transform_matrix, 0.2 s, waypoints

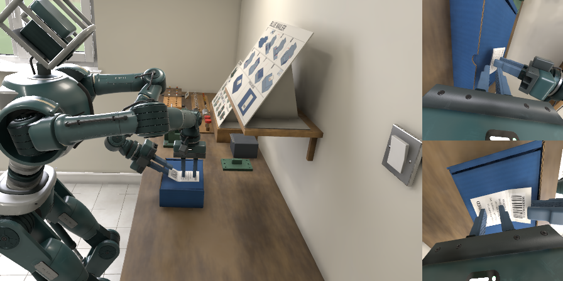R 480 -18 883, 1 0 -100, -99 12 -1, 28. L 403 -10 898, 86 -7 -50, 49 -7 87, 14. Base. Camera 360 -1093 1487, 16 90 -40, 99 -15 7
right matrix: -0.116 -0.993 0.011 0.480 -0.993 0.116 -0.001 -0.018 0.000 -0.011 -1.000 0.883; gripper: 0.028
left matrix: 0.096 0.494 0.864 0.403 0.995 -0.069 -0.071 -0.010 0.025 0.867 -0.498 0.898; gripper: 0.014
base: 0.000 0.000 0.000

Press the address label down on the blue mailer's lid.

right matrix: -0.114 -0.993 -0.007 0.479 -0.993 0.114 0.000 -0.019 0.001 0.007 -1.000 0.874
left matrix: 0.095 0.500 0.861 0.379 0.995 -0.068 -0.070 -0.006 0.024 0.864 -0.504 0.914; gripper: 0.029
